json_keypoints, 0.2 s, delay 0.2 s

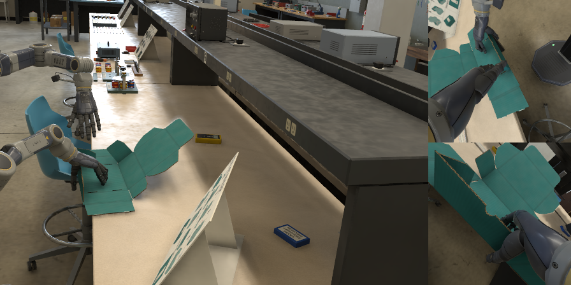R 417 -155 890, 8 2 -100, 96 27 8, 87, tips 15 -3 125, 20 101 126, 4 97 122, -12 90 122, -28 91 109. L 421 121 1014, -2 31 -95, -7 95 31, 34, tips 68 -93 82, 25 -136 106, 4 -148 107, -18 -143 100, -40 -122 85. Base. Camera 279 -1758 1623, 33 88 -33, 94 -33 7
{"right": {"points": [407.9, -157.0, 1009.7, 366.2, -169.2, 885.8, 468.4, -140.0, 894.4], "thumb": [15.4, -2.9, 124.6], "index": [20.3, 100.6, 125.7], "middle": [3.5, 96.7, 122.0], "ring": [-12.3, 90.4, 121.6], "little": [-27.6, 91.0, 108.6]}, "left": {"points": [422.7, 84.1, 1128.0, 418.7, 146.5, 1022.1, 422.4, 95.1, 1005.5], "thumb": [67.9, -92.9, 81.7], "index": [25.2, -135.6, 105.8], "middle": [4.0, -148.4, 106.9], "ring": [-17.6, -142.9, 99.5], "little": [-39.5, -122.2, 85.4]}, "base": [0.0, 0.0, 0.000]}

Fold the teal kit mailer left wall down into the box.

{"right": {"points": [413.3, -158.0, 991.7, 369.3, -170.1, 871.7, 457.2, -145.6, 871.7], "thumb": [15.2, -2.3, 124.7], "index": [20.7, 100.0, 125.7], "middle": [4.5, 90.6, 125.1], "ring": [-12.3, 90.2, 121.6], "little": [-28.0, 92.5, 108.0]}, "left": {"points": [424.5, 83.8, 1127.3, 418.1, 175.6, 1030.9, 426.1, 65.5, 995.3], "thumb": [20.7, 10.6, 123.8], "index": [21.4, -105.5, 123.9], "middle": [4.0, -106.1, 125.5], "ring": [-13.1, -113.2, 119.1], "little": [-28.7, -107.2, 100.1]}, "base": [0.0, -0.1, 0.000]}
